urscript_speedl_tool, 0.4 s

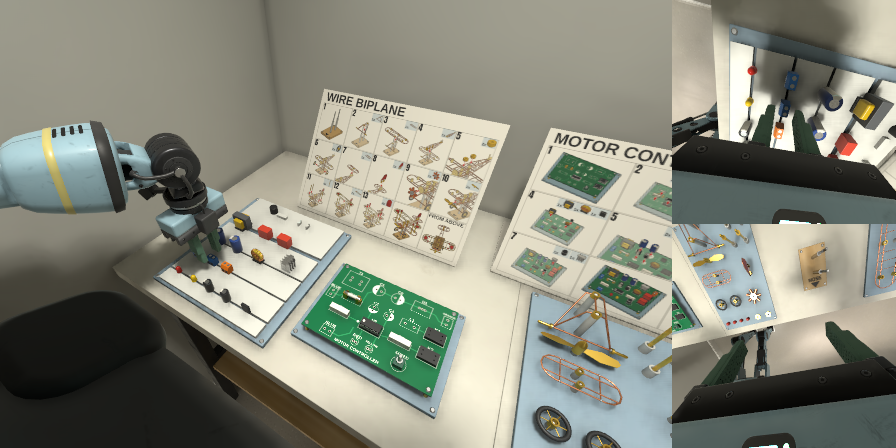R 490 165 -18, 0 100 0, 85 0 -52, 110. L -260 453 433, 0 100 0, 51 0 86, 26. Base. Head 31 41. Camera 490, 0 66 75, 100 0 0

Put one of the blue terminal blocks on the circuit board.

speedl(in_tool([0.000, 0.000, 0.000, 0.00, 0.00, 0.00]), a=5) # right
rq_move(0) # right
speedl(in_tool([0.001, 0.002, 0.048, 0.00, 0.00, 0.00]), a=5) # left
rq_move(196) # left
set_base([0.000, 0.000, 0.000])
set_head([0.00, 0.00])
